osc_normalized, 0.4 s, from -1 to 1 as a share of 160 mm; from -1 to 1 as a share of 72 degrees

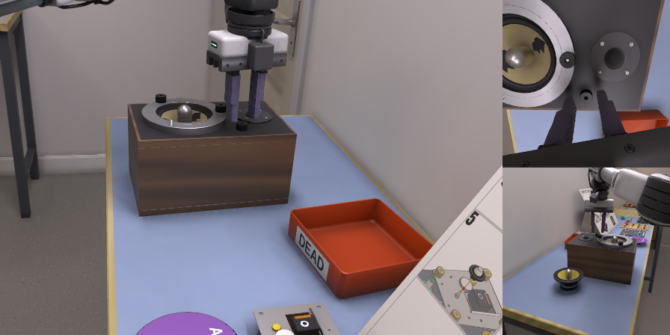R 718 -228 157, 1 0 -100, 100 2 1, 29. Base. Camera 323 -873 433, 49 75 -44, 86 -51 8

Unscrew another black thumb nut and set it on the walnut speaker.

[-0.018, 0.073, 0.083, -0.001, -0.001, -0.552, 0.48, 0.000, 0.000, 0.000]
